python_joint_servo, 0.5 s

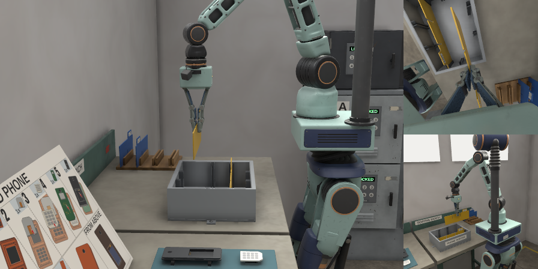R joints -27 15 -9 118 2 48 -72, 413 133 207, 0 -1 -100, 100 -1 0, 2. Torso joints 436. Base. Camera 291 1715 514, 7 -98 -21, -100 -7 -1
arm.servo_j([-0.475, 0.266, -0.153, 2.054, 0.042, 0.833, -1.258])
arm.gripper.move(0.002)
torso.move(0.436)
base.move(0.000, 0.000, 0.000)

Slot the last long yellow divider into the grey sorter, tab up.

arm.servo_j([-0.709, 0.303, -0.119, 2.014, 0.038, 0.835, -0.996])
arm.gripper.move(0.000)
